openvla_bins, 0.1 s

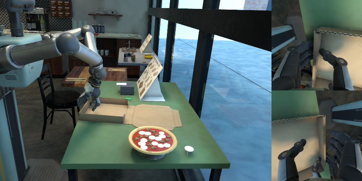R -301 98 1349, -38 85 35, -92 -39 -5, 67, tips 0 -40 145, 23 45 147, 0 45 147, -23 46 147. L -325 84 1493, -22 93 28, 97 23 0, 10, tips 0 15 143, 23 -12 146, 0 -12 145, -23 -13 146. Base. Camera 1459, 4 -93 -36

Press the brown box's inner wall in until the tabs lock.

129 123 118 128 147 132 132 128 128 128 128 126 128 128 126 128 128 126 128 127 131 122 129 126 132 31 128 128 128 128 127 128 128 127 128 128 127 128 128 128 128
